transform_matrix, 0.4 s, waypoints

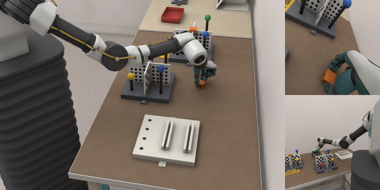R 612 -400 27, 0 0 -100, 96 28 0, 38, tips 15 20 124, 24 72 126, 7 73 125, -10 40 66, -21 39 60. Base. Camera -346 -1236 901, 49 63 -60, 78 -62 -3
matrix: -0.283 0.959 0.001 0.612 0.959 0.283 0.002 -0.400 0.001 0.001 -1.000 0.027; gripper: 0.038; thumb: 0.015 0.020 0.124; index: 0.024 0.072 0.126; middle: 0.007 0.073 0.125; ring: -0.010 0.040 0.066; little: -0.021 0.039 0.060
base: 0.000 0.000 0.000

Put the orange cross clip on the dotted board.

matrix: -0.282 0.959 0.002 0.612 0.959 0.282 0.001 -0.399 0.001 0.002 -1.000 0.022; gripper: 0.025; thumb: 0.015 0.024 0.124; index: 0.024 0.064 0.126; middle: 0.007 0.065 0.125
